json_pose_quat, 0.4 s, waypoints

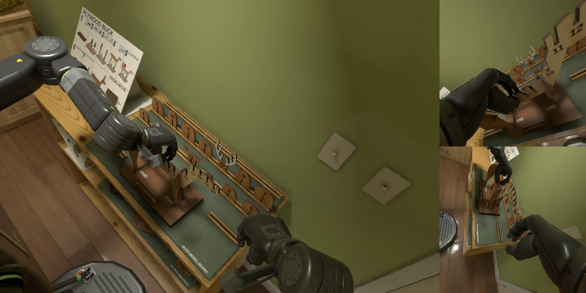R 376 -350 1156, 0 0 -100, 57 82 0, 14, tips 15 32 124, 24 62 125, 6 61 125, -10 40 66, -22 39 60. L 437 -5 1064, 8 0 -100, -100 -6 -8, 15, tips 15 -32 124, 24 -61 125, 6 -62 125, -10 -40 66, -22 -39 60. Base. Camera 145 -382 1703, 54 36 -76, 68 -72 14
{"right": {"position": [0.376, -0.350, 1.156], "rotation": [0.001, 0.300, 0.954, 0.002], "gripper": 0.014, "thumb": [0.015, 0.032, 0.124], "index": [0.024, 0.062, 0.125], "middle": [0.006, 0.061, 0.125], "ring": [-0.010, 0.040, 0.066], "little": [-0.022, 0.039, 0.060]}, "left": {"position": [0.437, -0.005, 1.064], "rotation": [0.026, -0.728, 0.685, -0.028], "gripper": 0.015, "thumb": [0.015, -0.032, 0.124], "index": [0.024, -0.061, 0.125], "middle": [0.006, -0.062, 0.125], "ring": [-0.010, -0.040, 0.066], "little": [-0.022, -0.039, 0.060]}, "base": [0.000, 0.000, 0.000]}

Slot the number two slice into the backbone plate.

{"right": {"gripper": 0.068, "thumb": [0.016, -0.012, 0.123], "index": [0.017, 0.105, 0.124], "middle": [0.006, 0.042, 0.078], "ring": [-0.010, 0.040, 0.065], "little": [-0.021, 0.039, 0.060]}}
